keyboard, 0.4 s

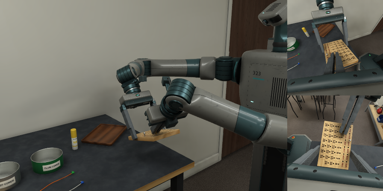R 12 405 915, 34 79 -51, -83 0 -55, 120. L 36 362 844, -23 69 69, 92 -7 38, 6. Camera 545, -1 27 96, 100 2 0

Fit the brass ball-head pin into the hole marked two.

R> x17 L> f1 z14
